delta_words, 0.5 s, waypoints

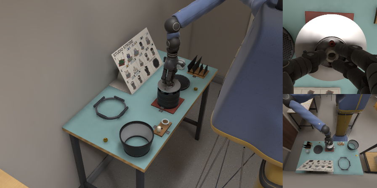R 172 1137 1460, -2 100 -3, -55 -4 -84, 10, tips 0 -17 175, 15 17 178, -15 14 177. Base. Camera 2070, 0 65 76, 100 0 0

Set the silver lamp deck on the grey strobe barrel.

R down 11 tipaway 0 close 10t500520490i500479491m500487494 B500500500
